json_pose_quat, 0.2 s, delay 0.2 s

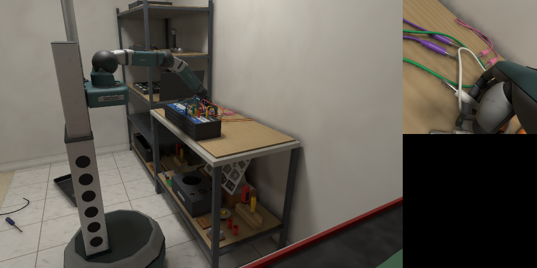R 749 256 788, -5 12 -99, 99 15 -3, 5, tips 18 32 106, 18 61 107, 6 43 73. Base. Camera -73 -1338 1339, 40 85 -35, 91 -42 0
{"arm": {"position": [0.749, 0.256, 0.788], "rotation": [0.058, -0.651, -0.756, -0.032], "gripper": 0.005, "thumb": [0.018, 0.032, 0.106], "index": [0.018, 0.061, 0.107], "middle": [0.006, 0.043, 0.073]}, "base": [0.000, 0.000, 0.000]}

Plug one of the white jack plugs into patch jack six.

{"arm": {"position": [0.749, 0.255, 0.785], "rotation": [0.058, -0.651, -0.757, -0.032], "gripper": 0.000, "thumb": [0.018, 0.037, 0.105], "index": [0.019, 0.057, 0.106], "middle": [0.006, 0.043, 0.069]}}
